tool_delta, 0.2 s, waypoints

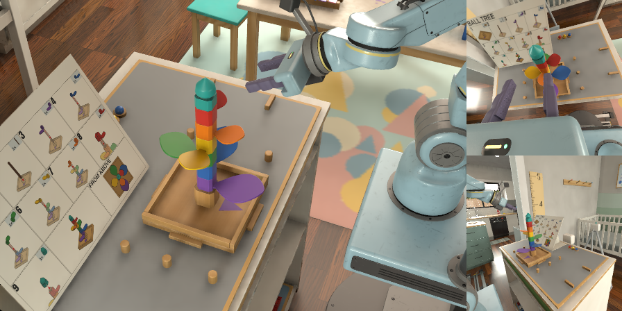R 62 656 857, -80 51 31, 37 1 93, 49. Base. Camera 1036, 1 71 70, 100 -1 0

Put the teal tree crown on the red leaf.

done
